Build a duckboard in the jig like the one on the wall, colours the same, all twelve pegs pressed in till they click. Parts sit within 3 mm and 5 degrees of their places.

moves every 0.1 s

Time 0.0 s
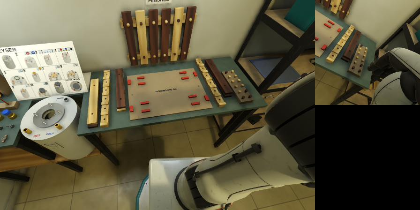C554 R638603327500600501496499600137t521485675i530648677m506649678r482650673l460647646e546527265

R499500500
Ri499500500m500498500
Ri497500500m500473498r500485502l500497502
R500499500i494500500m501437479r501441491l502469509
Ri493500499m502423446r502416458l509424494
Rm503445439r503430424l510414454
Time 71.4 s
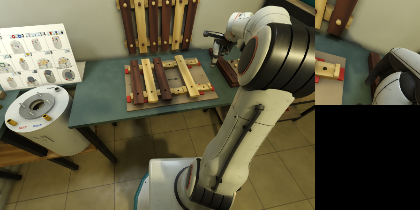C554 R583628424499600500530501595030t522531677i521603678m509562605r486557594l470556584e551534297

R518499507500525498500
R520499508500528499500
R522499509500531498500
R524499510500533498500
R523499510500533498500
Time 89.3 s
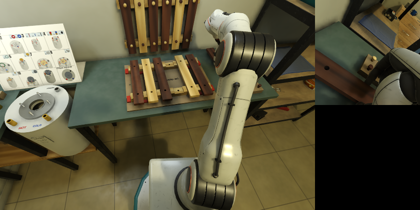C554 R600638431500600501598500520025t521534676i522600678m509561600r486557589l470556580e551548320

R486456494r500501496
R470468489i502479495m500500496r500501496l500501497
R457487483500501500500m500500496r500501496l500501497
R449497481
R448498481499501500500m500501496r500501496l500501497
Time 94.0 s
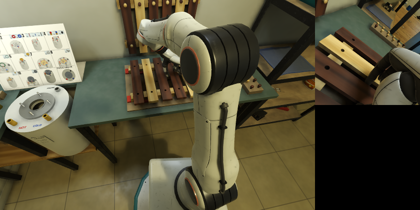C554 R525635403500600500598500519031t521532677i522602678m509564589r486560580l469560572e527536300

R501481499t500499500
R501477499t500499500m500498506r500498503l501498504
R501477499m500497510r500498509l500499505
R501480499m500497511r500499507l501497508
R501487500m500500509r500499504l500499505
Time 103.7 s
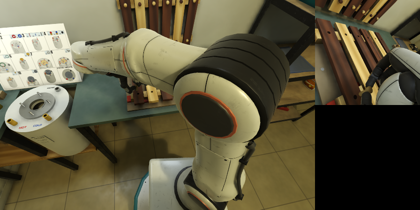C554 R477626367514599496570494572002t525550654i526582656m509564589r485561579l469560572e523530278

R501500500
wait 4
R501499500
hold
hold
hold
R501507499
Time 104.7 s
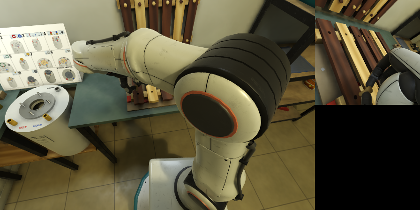C554 R477626367513599495570494572002t525550654i526582656m509564589r485561579l469560572e523530278

R500514498
R501514498
R503508499
R503505499
R502505499
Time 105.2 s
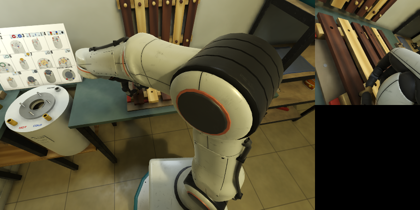C554 R477632366513599495569494572002t525550654i526582656m509564589r485561579l469560572e522530279

R500506499
R499507499
R499508500
R500508500
R501505499
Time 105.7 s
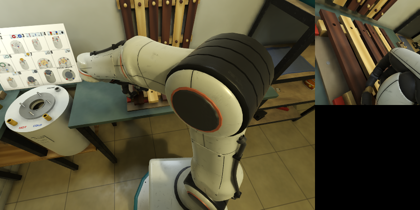C554 R477636366513599495570494572002t524550654i526581656m509564589r485561579l469560572e520531281

hold
hold
Rt501506498i501495498
Rt500502499i500498499
Rt500499500i500501500
Ri500501500
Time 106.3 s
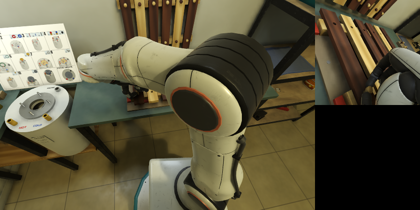C554 R477637366513599495570494572003t524549654i526582656m509564589r485561579l469560572e520531281

Rt500498500i500502500
Rt500497500i500502500
Rt500495500i499505500m500499502r500499502l500499502
Ri499505500m500499508r500500505l500500504
Ri499504501m500497510r500499506l500498505
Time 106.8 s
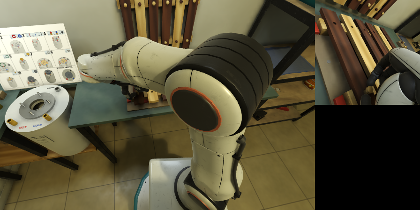C554 R477637366513599495570494572010t524544654i525588656m509563592r486560582l468559574e520531281

Rm500498510r501495506l501497508
Rt500500501m500500508r500496506
R501494500r500501505l501500504
R501488500m500501503r500501505l501500502
R501479499r500500503l501500502
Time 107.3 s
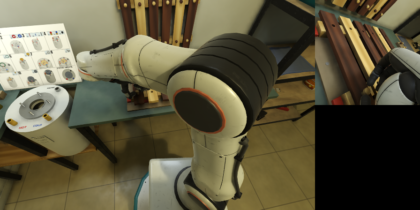C554 R477634366513599495569494572011t524543655i525590657m509562604r486558592l469556583e521531280

R503473500m500500501r500499502
R517473505r500500501l500499501
R533477510r500500501
R545487514
R550497515
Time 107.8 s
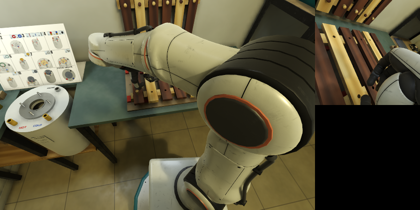C554 R489623370512599495569495572011t524543655i525590657m509561605r486557593l469555584e530528275

R553502516
R553502516501500499500
R553502516
R553503516
R553502516
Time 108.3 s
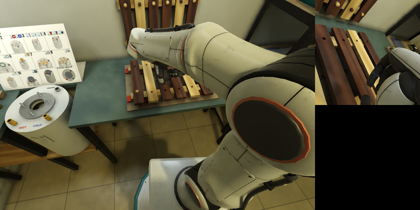C554 R520624380512599495569495572011t524544655i525590657m509561605r486557594l469555584e537527270

R554502517
R553502516
R552502516
R552502516
R552503517
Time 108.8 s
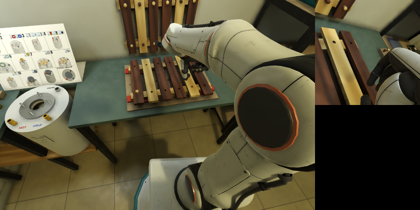C554 R545625389512599495569495572011t524544655i525590657m509561605r486557593l469555584e539527270

R553502517
R552502516
R553503517501500499500
R553503517
R552502516
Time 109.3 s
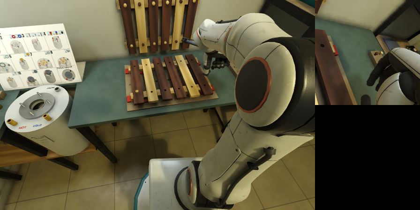C554 R577627399512599495569495572011t524544655i525590657m509561605r486557594l469555584e541528277

R552502516
R552502517
R552502517
R553502517
R552502517
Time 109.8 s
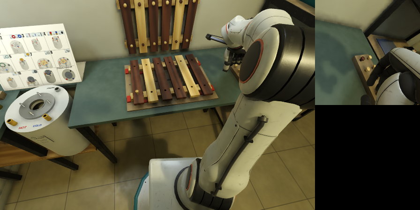C554 R605628408512599495569495572011t524544655i525590657m509561605r486557594l469555584e548531289

R552502517
R550505516
R539517512
R526529508
R512530504
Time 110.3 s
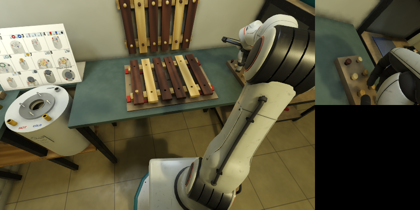C554 R625637415512599495569495572011t524544655i525590657m509561605r486557594l469555584e557538302

R503523501
R499513500
hold
hold
hold
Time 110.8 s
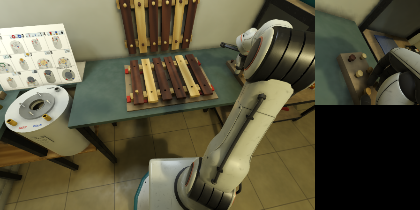C554 R626642415513599496569494572011t524544655i525590657m509561605r486557594l469555584e559539304

hold
hold
R499499499
R498499498
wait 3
Rt501505500i501495500
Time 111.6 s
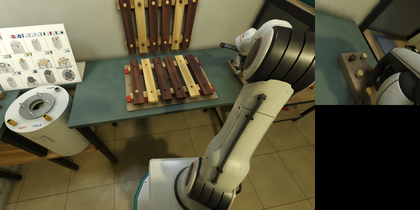C554 R625642415513599496569494572011t524544655i525590657m509561605r486557594l469555584e558539304

R500500498
Rt500504500i501495500
Rt499503500i500495500
Ri500495500
Rt500499500i500498500
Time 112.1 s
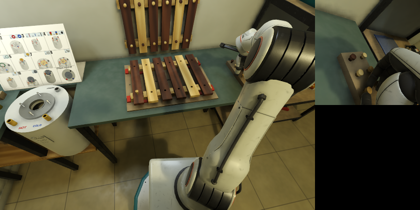C554 R625642415513599496569494572002t524549655i525583658m509561605r486557594l469555584e559539304

Rt501501498i501497498m500500499r500500499
R500498499t501505496i501494496m500500496r500500496l501501497
R499493499t501509496i501492496m500500495l501501496
R499487499t501507497m500500495r500500496l502501496
R500479499t501508497i501492497m500500495r500500496l501501496
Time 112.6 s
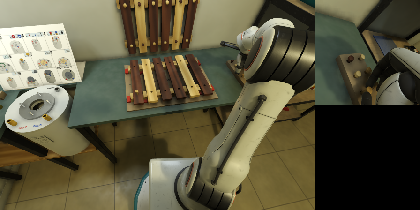C554 R625640415513599496569494572001t524549654i526581656m509562600r486557589l470556581e558538303

R499473499t501508497m500500496r500500496
R495468499m500500496r500501496l500501497
R488468500m500500496r500501496l500501497
R471478501
R454490501m500500496r499501496l500501497
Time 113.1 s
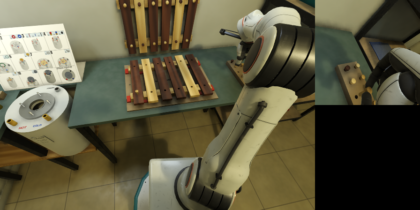C554 R619625415513599497569493572001t524549654i526581656m509562593r486558583l470558575e554535298

R446498501
R446500501m500501497r499501497l500501498
R445501501
R446500502m500502498r500502499l500501499
R446500502
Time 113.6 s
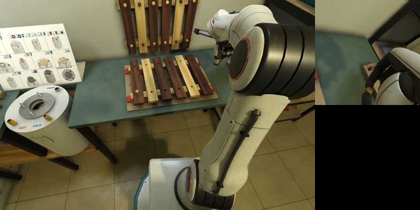C554 R587625416514599497569493572002t524549654i526581656m509563589r486560580l469560573e545533294

R446500502
R446501501
R446501501
R446501501
R446500502
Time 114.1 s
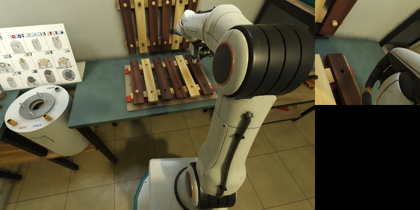C554 R558626417514599496569493572002t524549654i526581656m509564589r486560580l469560572e539532294

R446500502
R447501502
R446501501
R447501501
R446499502
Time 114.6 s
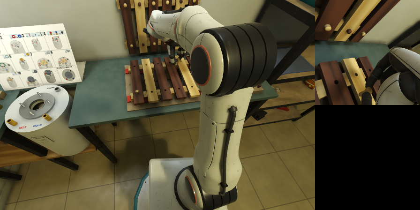C554 R532626418514599496569493572002t524549654i526581656m509564589r486560580l469560572e531535298

R447500502
R447500501
R448500501500500501500
R448500502
R447500502
